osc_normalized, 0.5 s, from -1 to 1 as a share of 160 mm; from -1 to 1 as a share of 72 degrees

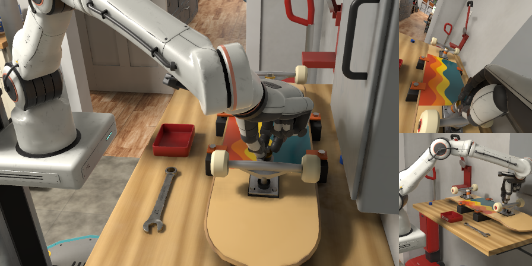R 642 -200 141, 5 25 -97, 49 84 24, 8, tips 22 52 176, 33 81 177, 8 81 178, -14 61 79, -31 59 72. Base. Camera 647 -903 573, -16 85 -50, 99 16 -4

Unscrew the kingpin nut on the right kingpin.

[-0.001, 0.000, 0.000, -0.001, -0.046, 0.190, 1.00, -0.006, -0.002, 0.006, 0.000, 0.000, 0.000, 0.000, 0.000, 0.000, 0.000, 0.000, 0.000, 0.000, 0.000, 0.000, 0.000, 0.000, 0.000]
